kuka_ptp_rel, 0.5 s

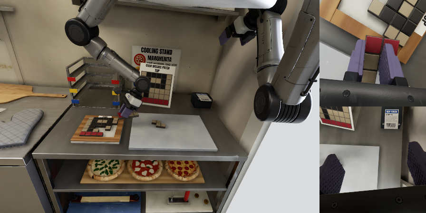R joints 11 2 -36 135 -157 94 -12, 365 36 470, 39 63 -67, 87 -49 5, 94. L joints -30 41 -36 105 24 -85 22, 10 317 95, -49 17 -85, 33 94 0, 24. Torso joints 727. Base. Camera -369 -271 516, 64 60 -47, 72 -69 9

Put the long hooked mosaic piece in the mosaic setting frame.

L: PTP_REL {A1 -14.72, A2 -5.77, A3 17.96, A4 -4.90, A5 17.58, A6 17.82, A7 17.50}
L: GRIP(13.1)
